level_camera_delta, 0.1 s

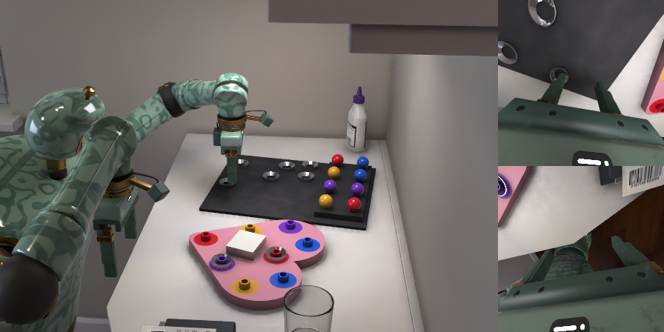R -230 649 983, 0 100 0, -12 0 -99, 110. L -44 738 1462, 0 100 0, -5 0 -100, 57. Base. Camera 808, 0 44 90, 100 1 0

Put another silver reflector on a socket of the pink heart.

R500500500500500500500 L487507540501502501500 B500500500
